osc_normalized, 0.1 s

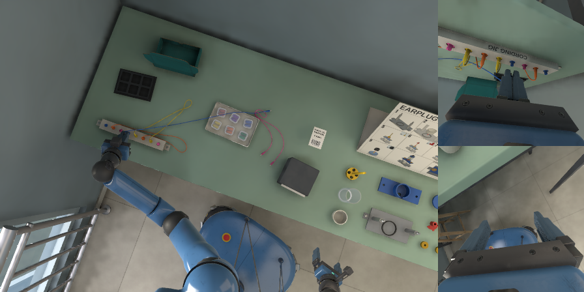R 298 -183 766, 48 7 -87, -2 -99 -10, 94. L 243 749 866, 59 28 -76, -42 91 1, 5. Base. Camera 303 349 2245, 8 6 -99, 57 -82 0

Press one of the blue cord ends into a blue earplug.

[0.000, 0.000, 0.000, 0.000, 0.000, 0.000, -1.00, 0.000, 0.000, 0.000, 0.000, 0.000, 0.000, 1.00, 0.000, 0.000, 0.000]
